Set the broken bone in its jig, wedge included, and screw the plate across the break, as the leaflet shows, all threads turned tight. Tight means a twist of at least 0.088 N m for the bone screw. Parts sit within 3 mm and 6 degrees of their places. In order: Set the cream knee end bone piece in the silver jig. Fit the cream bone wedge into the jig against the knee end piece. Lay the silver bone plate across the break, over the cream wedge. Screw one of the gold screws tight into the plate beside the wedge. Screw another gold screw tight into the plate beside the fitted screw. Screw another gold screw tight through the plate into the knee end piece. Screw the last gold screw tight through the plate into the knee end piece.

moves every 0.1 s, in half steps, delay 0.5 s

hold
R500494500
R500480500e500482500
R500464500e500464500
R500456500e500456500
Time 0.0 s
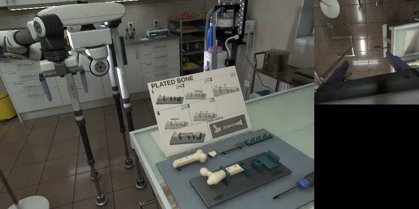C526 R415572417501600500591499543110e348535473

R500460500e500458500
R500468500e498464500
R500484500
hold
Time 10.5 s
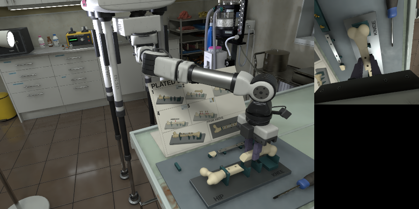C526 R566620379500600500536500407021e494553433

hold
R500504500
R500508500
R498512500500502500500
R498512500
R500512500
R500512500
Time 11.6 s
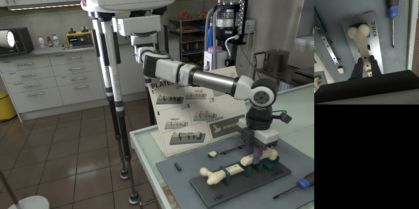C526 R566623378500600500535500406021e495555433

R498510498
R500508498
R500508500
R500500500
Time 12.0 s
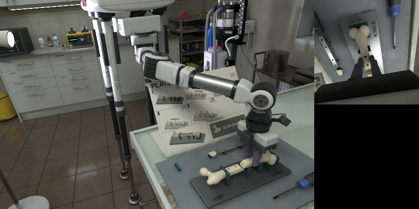C526 R566625378500600500535500406021e495556433

hold
hold
hold
hold
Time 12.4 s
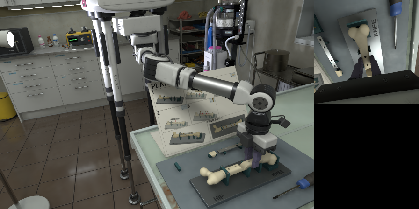C526 R566627378500600500535500406021e495557433

hold
R500502500500500500515
hold
hold
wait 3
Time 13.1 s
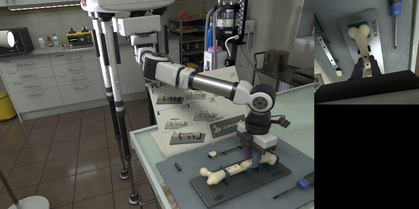C526 R566627378500600500535500406021e495557433

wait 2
R500486498
R498472500
R491466508
R481468520500500502500
R462476539
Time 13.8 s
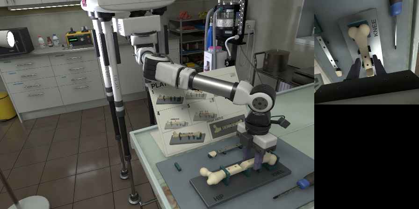C526 R566627378500600500535500406036e495557433

R441484557
R429494569
R427502572
R436514564
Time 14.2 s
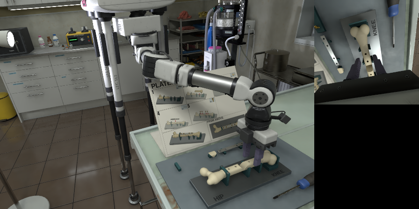C526 R565622379500600500535500406036e493554433

R447522554
R459532542
R472538527
R484540515
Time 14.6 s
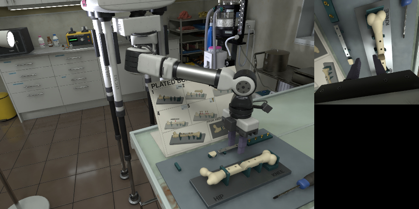C526 R554618390499600499535499406036e476548433

R495534505
R498518500
hold
hold
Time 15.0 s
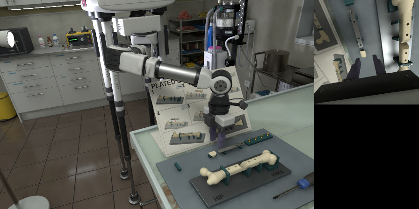C526 R543622402500600499535499406036e461547435

R500508500
R502516500
R502524500
R502528500
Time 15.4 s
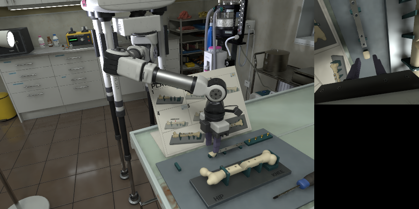C526 R541629403499600500535500406036e459549435

R500524500
R500518500
R500510500
hold
